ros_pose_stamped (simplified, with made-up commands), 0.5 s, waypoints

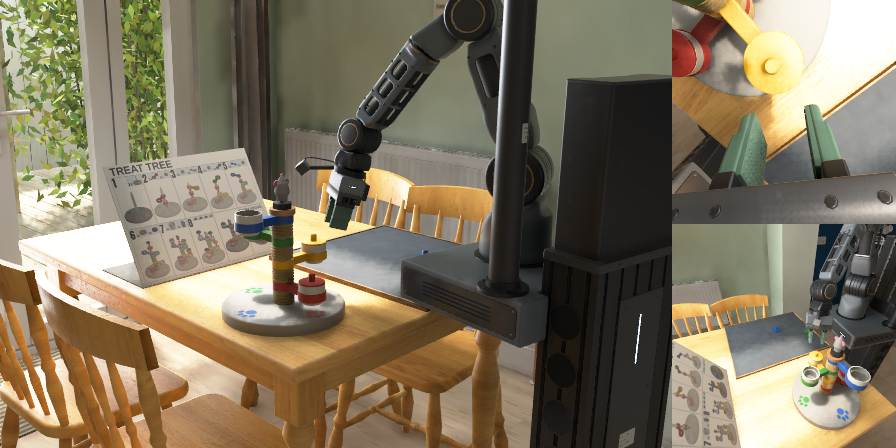R 378 207 183, 11 24 -96, 93 -38 1, 36. Base. Camera -903 1136 592, 78 -57 -25, -59 -81 0
pose: {position: {x: 0.3780, y: 0.2071, z: 0.1829}, orientation: {x: -0.823, y: -0.553, z: -0.114, w: 0.069}}
gripper: {position: 0.0356}
base: {forward: 0.0000, left: 0.0000, turn_left: 0.000}

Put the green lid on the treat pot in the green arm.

pose: {position: {x: 0.3343, y: 0.0982, z: 0.1461}, orientation: {x: -0.612, y: -0.772, z: -0.110, w: 0.135}}
base: {forward: 0.0001, left: 0.0001, turn_left: 0.000}
